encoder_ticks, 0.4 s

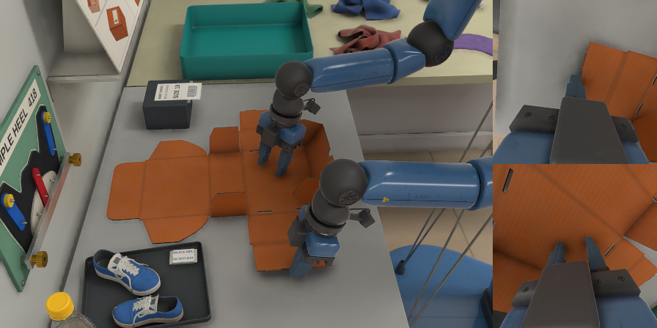R joints -22 16 78 -2 -84 -29, 544 -38 19, 19 3 -98, 76 -63 13, 42. L joints 7 1 98 1 -83 2, 500 265 24, 29 2 -96, 15 -99 3, 0. Torso joints 722. Base. Camera 555 896 826, 4 -76 -65, -100 -2 -3
1800,2233,2940,2021,1094,1716,42,2128,2057,3167,2058,1108,2071,0,722,0,0,2048

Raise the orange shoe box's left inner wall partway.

1798,2229,2914,2014,1125,1720,43,2178,2093,3252,2261,953,2102,0,721,0,0,2048
